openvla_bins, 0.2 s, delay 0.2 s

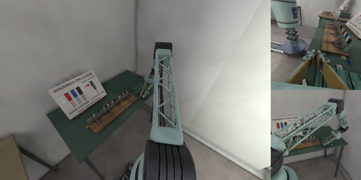R 80 61 1157, -45 88 -16, -83 -36 42, 10. Camera 820, 0 -76 -65

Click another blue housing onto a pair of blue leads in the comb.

128 124 124 128 128 128 0
